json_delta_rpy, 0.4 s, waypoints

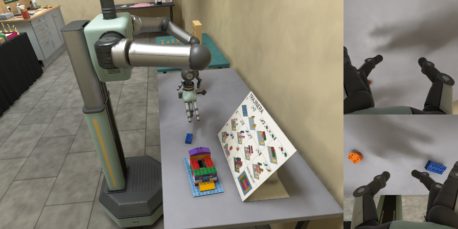R 408 -76 846, 1 -4 -100, 11 -99 4, 46, tips 0 -33 145, 23 103 129, 0 31 146, -23 103 129. L 476 260 820, 0 1 -100, 92 39 0, 76, tips 0 48 145, 23 -102 129, 0 -46 146, -23 -101 131. Base. Camera 273 -1119 1558, 3 82 -57, 100 -7 -6

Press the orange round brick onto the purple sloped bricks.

{"right": {"position": {"x": 9.2, "y": 134.6, "z": -42.8}, "rotation": {"roll": -0.1, "pitch": 0.1, "yaw": 0.8}, "thumb": {"thumb_x": 0.0, "thumb_y": 0.6, "thumb_z": -0.4}, "index": {"index_x": 0.0, "index_y": 0.0, "index_z": 0.1}, "middle": {"middle_x": 0.0, "middle_y": 0.1, "middle_z": -0.1}, "ring": {"ring_x": 0.0, "ring_y": 0.0, "ring_z": 0.1}}, "left": {"position": {"x": -0.2, "y": 0.2, "z": -0.2}, "thumb": {"thumb_x": 0.0, "thumb_y": 0.2, "thumb_z": 0.0}, "index": {"index_x": 0.0, "index_y": 0.5, "index_z": 0.6}, "middle": {"middle_x": 0.0, "middle_y": -0.4, "middle_z": 0.0}, "ring": {"ring_x": 0.0, "ring_y": -3.1, "ring_z": -3.0}}, "base": {"forward": 0.0, "left": -0.2, "turn_left": 0.0}}
